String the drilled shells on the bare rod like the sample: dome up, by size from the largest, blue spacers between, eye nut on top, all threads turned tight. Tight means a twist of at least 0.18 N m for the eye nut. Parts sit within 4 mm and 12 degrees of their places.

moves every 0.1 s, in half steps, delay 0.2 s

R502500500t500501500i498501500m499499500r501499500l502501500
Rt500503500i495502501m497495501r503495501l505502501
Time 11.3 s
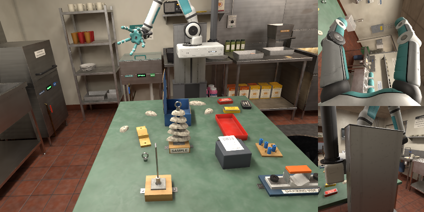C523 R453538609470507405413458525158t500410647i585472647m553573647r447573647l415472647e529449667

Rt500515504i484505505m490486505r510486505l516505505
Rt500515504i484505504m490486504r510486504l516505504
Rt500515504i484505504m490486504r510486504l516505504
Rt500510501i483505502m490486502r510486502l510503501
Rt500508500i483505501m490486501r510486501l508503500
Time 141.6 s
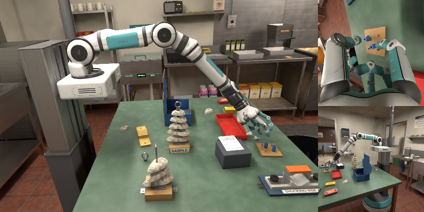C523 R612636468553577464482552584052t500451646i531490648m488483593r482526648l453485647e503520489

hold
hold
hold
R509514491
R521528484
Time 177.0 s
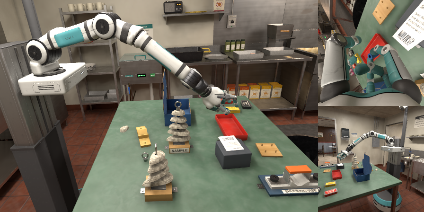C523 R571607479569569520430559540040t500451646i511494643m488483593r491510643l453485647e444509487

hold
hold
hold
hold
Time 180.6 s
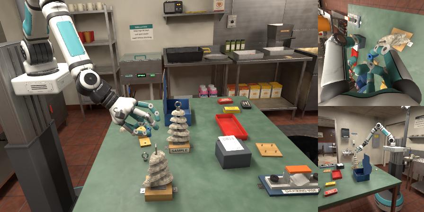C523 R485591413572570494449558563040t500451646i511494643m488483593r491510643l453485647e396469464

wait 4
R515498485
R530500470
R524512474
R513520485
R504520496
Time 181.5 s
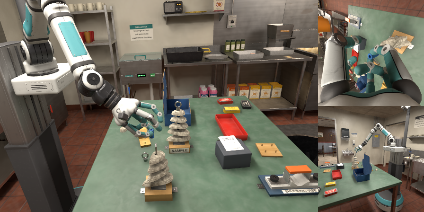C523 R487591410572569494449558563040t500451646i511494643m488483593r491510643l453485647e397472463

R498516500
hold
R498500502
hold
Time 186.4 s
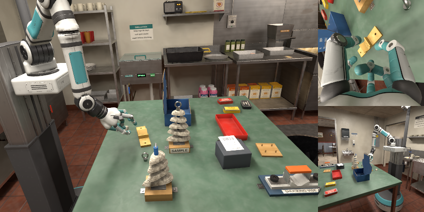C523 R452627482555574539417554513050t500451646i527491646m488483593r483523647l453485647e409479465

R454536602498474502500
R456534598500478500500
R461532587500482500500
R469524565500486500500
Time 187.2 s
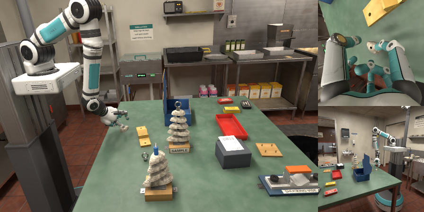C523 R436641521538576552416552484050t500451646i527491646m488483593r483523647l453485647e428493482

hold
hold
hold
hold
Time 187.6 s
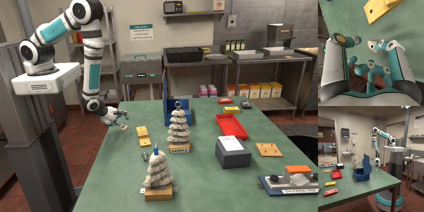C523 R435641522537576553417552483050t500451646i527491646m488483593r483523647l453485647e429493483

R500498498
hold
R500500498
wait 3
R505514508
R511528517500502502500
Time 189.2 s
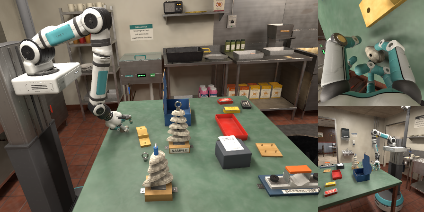C523 R440651527537577552416552484050t500451646i527491646m488483593r483523647l453485647e435503489

Ri494502501r504495501
Ri491503498r506491497
Ri490503497r507490496
Ri487505494r508488494
Rr509489493
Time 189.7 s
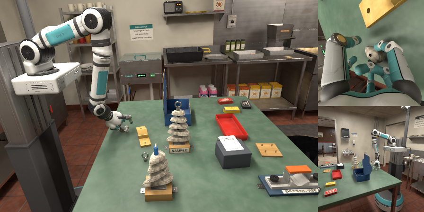C523 R440651527537577552416552484048t500451646i525491647m488483593r485520648l453485647e435503489

Rr510490493
Rr511492494
hold
Rr510493495
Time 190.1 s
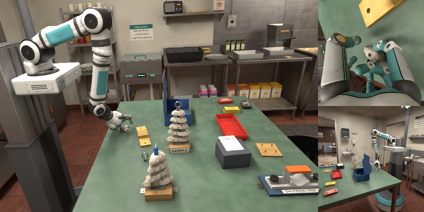C523 R440651527537577552416552484047t500451646i523490647m488483593r484518646l453485647e435503489

hold
hold
R503472492498494496500
R513446483493486489500
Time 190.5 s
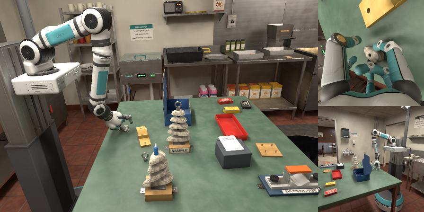C523 R440651527537577552416552484047t500451646i523490647m488483593r485518646l453485647e435503489

R534428469486472477500
R553418462479458468500
R567416457473450462500
R571418454467446458500
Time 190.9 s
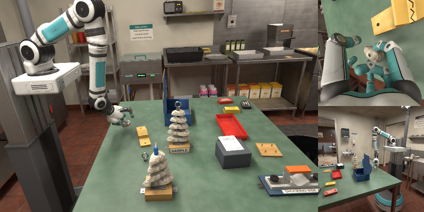C523 R444641524538576552424558471047t500451646i523490647m488483593r485518646l453485647e430492488

R572416452463444459500
R570416450461446459500
R564416447459448461500
R562416445457448463500
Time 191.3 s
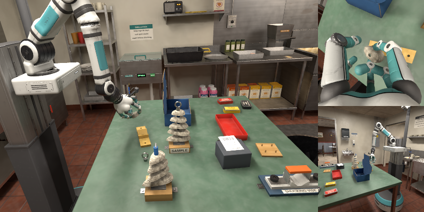C523 R461620512541578548469561427047t500451646i523490647m488483593r485518646l453485647e417474488

R560414443455450465500
R558414441453452466500
R555414437453454468500
R551416436452454472500
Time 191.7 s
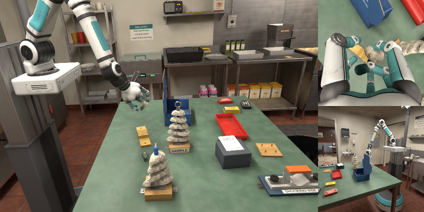C523 R475602499546580538517534408047t500451646i523490647m488483593r485518646l453485647e404462491

R549416432448456474500
R549418430448458476500
R546420426446458480500
R544426420443458484500
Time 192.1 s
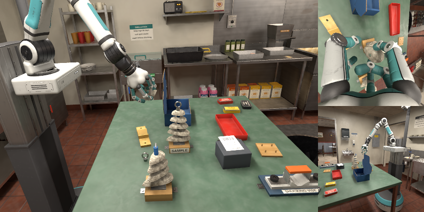C523 R487583484552582523552491415047t500451646i523490647m488483593r485518646l453485647e394455494

R544432416443458488500
R541438414441458493500
R539450413440458497500
R539460415440458501500
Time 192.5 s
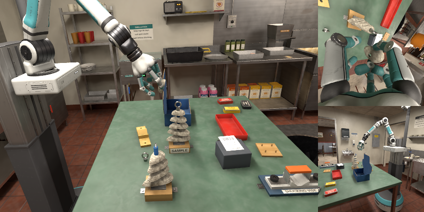C523 R497568465556583505573454449047t500451646i523490647m488483593r485518646l453485647e389453494

R538472419440460507500
R534480423441460513500
R533488431443460518500
R531496439444462522500
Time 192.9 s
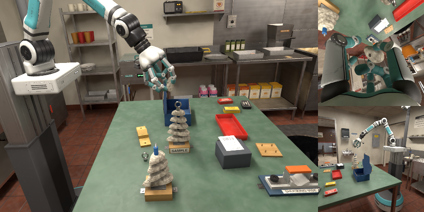C523 R506560446554583485583445499047t500451646i523490647m488483593r485518646l453485647e392455492

R528512444446464528500
R522530446451466534500
R514550443457474541500
R503564440462480547500
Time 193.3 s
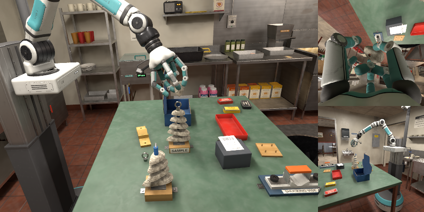C523 R513561431545583466586471543047t500451646i523490647m488483593r485518646l453485647e401460489

R489574441466488551500
R478580444470494553500
R468582448474498552500
R462580455480500548500
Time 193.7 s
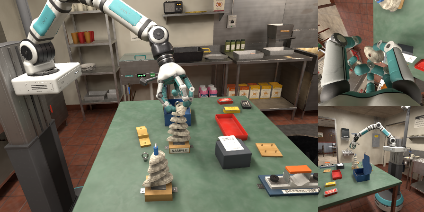C523 R513575417520583448580516557047t500451646i523490647m488483593r485518646l453485647e414473485

R463564467485502539500
R468544480490504529500
R479522494495502514500
hold
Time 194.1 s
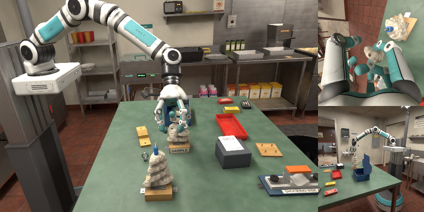C523 R505590408494578437569549553047t500451646i523490647m488483593r485518646l453485647e426489481

hold
hold
R498500500
hold
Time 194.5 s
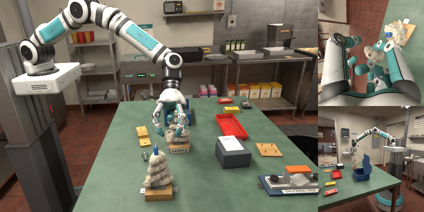C523 R503592407490577437567552552047t500451646i523490647m488483593r485518646l453485647e427493480

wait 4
R496498502
hold
hold
hold
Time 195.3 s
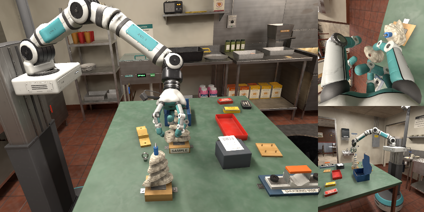C523 R503592407490577437567552552047t500451646i523490647m488483593r485518646l453485647e427493480

R472502500
R448508502
R440512503
R448518504
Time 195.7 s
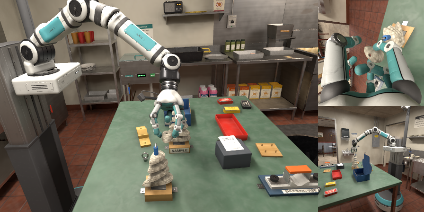C523 R501592407490577437567552552047t500451646i523490647m488483593r485518646l453485647e426491480

R468526503500502502500
R488530501
R498530500
R498522500
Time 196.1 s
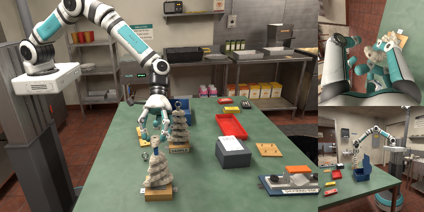C523 R491598408489577437567552552047t500451646i523490647m488483593r485518646l453485647e423486480

hold
R496500500
hold
hold
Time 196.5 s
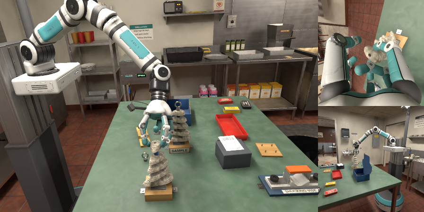C523 R491602408489577437567553552047t500451646i523490647m488483593r485518646l453485647e425489479

hold
R500508502
R500518502
R500514502
R498502500
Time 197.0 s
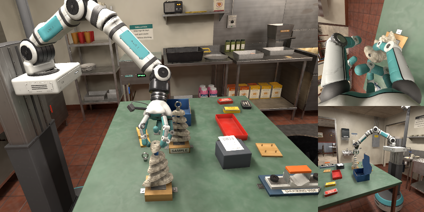C523 R491603408489577437567552552047t500451646i523490647m488483593r485518647l453485647e425490479

hold
hold
Ri507498500r496505499
Ri506498499
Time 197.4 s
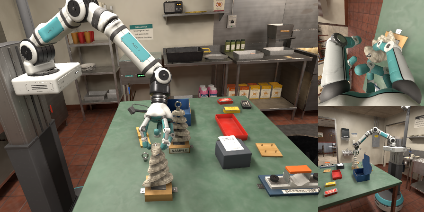C523 R491605408489577437567553552047t500451646i523490647m488483593r485518647l453485647e426491479

Ri506498499r496505499
Ri508498500r495507500
Ri505500500r497506501
Ri503501501
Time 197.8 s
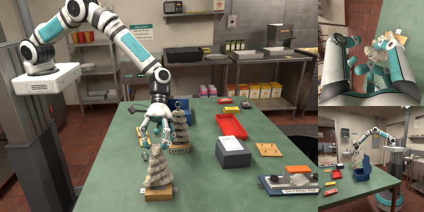C523 R491605408489577437567552552050t500451646i528488646m488483593r482522645l453485647e426491479

Rr500502501
hold
Ri500501500
Rr501500500
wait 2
R499480514
R502462528
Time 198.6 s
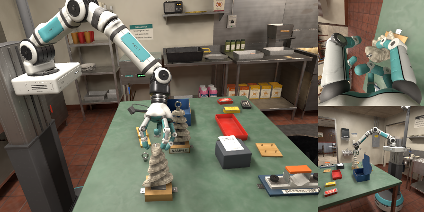C523 R491605408489577437567552552054t500451646i533489647m488483593r479528647l453485647e426491479

R503448532
R502442528
R502446522
R499458514
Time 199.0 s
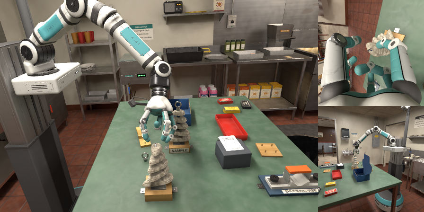C523 R492598413489577436567552552054t500451646i533489647m488483593r480528647l453485647e424486482

R499476508
hold
hold
hold
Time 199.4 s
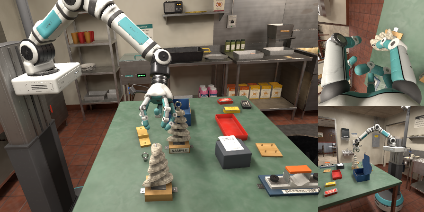C523 R492589416489577437567552552054t500451646i533489647m488483593r480528647l453485647e421481485

R494478504t500501500i498501500m507509527r501499500l502500500
R491466515502498500500t500505500i495502500m527537554r503496500l505502500
R483498539512492503500t500508500l508503500
R475546560523488506500t500511500i495502500r503496500l510503500
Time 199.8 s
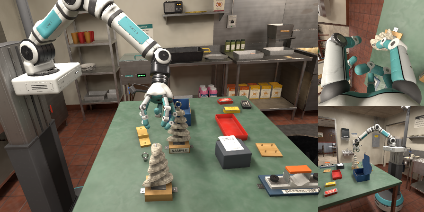C523 R492587417489577437567552552054t500451646i533489647m488484597r480528647l454485647e421480485

R475572566531482508500t500511500i495502500r503496500l511504500
R475580564537476507500t500511500r503496500l512504500
R475582560541474507500t500511500i497501500l512504500
R473582560542472505500t500504500i497501499m500500499l503501499
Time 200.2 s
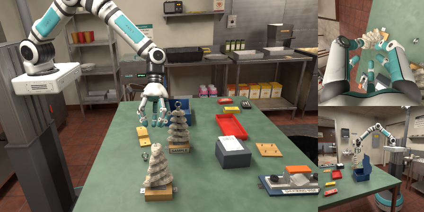C523 R488595429492585448560546565044t500462647i527492647m513518646r483524647l463488647e419477487

R473582560544470503500t500504498i492502497m496495497r505493497l506502497
R475582560542470501500t500501500i499500500m501500500r500499500l502500500
R476578558536474499500t500504501m501501501l503501501
R476572552530478498500
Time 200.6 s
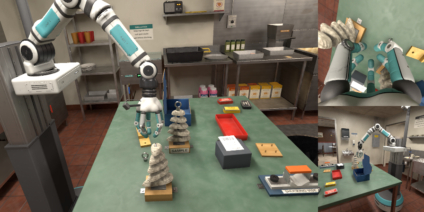C523 R483614443496597476542524588036t500470646i523493646m514519646r486520646l472491646e420479484

R481556542522486496500t500501500i500500499m499500500r501500500l501500500
R486536529514492497500t500502500i501500500m500501500r500501500l502500500
R491518515
R496504504502498500500m501501500
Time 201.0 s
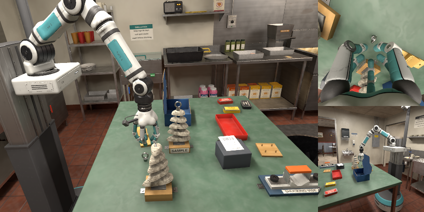C523 R479629454500600496528504596034t500474647i523493647m514519647r485519646l475492647e423485481

hold
hold
hold
R489520491
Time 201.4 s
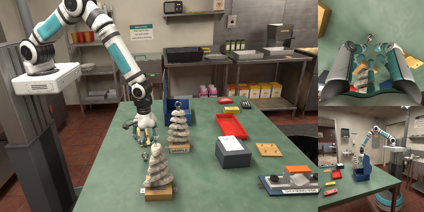C523 R479632457500600500525500597034t500475647i523493646m514520646r486520646l476492647e423486480

R482542481
R482552481
R487550485
R491548493
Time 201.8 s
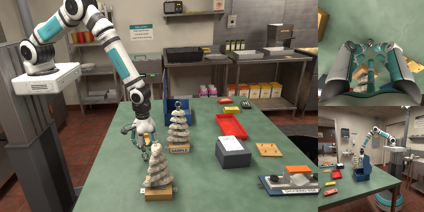C523 R476638455500600500525499597034t500475647i523493646m515520646r486520646l476492647e425490478

R494544498
R498536500498500500500
R498526500
R498514502500500500500
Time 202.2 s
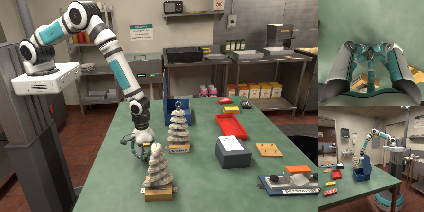C523 R475649453500600500525500597034t500475647i523493646m515520646r486520646l476492647e428498475

hold
hold
hold
Rt500504500i497501500m498497500r502498500l503502500
Rt500506500i496501500m497496500r502496500l505502500
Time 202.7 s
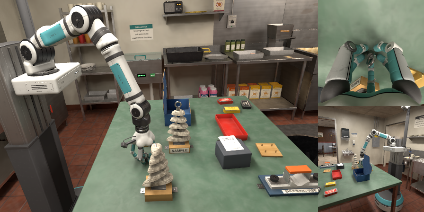C523 R475652453500600500525500597034t500475647i523493646m515520646r486520646l476492647e429501475

Ri495501500r502496500l505502500
Rt500506500i495501500m497496500r503496500l505502500
Rt500506500i495501500m497496500r503496500l505502500
Rt500506500i495502500m497496500r503496500l505502500
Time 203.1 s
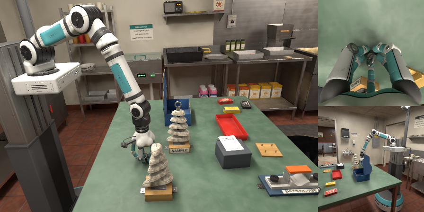C523 R475652453500600500525500597025t500481647i519494647m512517647r487517646l480494647e429501475

Rt500506500i495502500m497496500r503496500l506502500
Rt500506500i495502500m497496500r503496500l506502500
Rt500501499i495502500m500499500r500499500l502500499
Rt500505497i495502497m496495497r504495497l506502496
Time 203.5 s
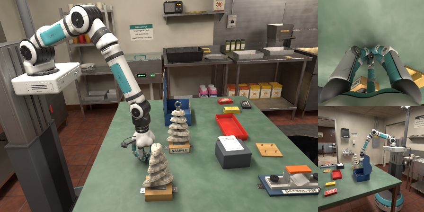C523 R475652453500600500525500597015t500487648i515495647m510513647r490514647l485496648e429501475

Rt500510493i488504491m492488491r508488491l514504491
Rt500515491i482506487m488483487r513483487l520506487
Rt500515491i481506487m488483487r513483487l520506487
Ri483506489
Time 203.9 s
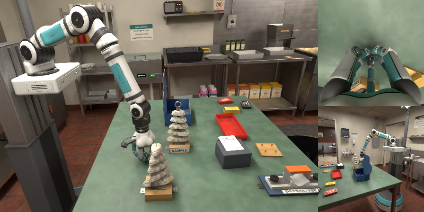C523 R475652454500600500525500597013t500488647i513496647m509513647r490513647l486496647e429501475

hold
Rt500514492
hold
R498484498
R498460498500498500500
R500430496500494500500
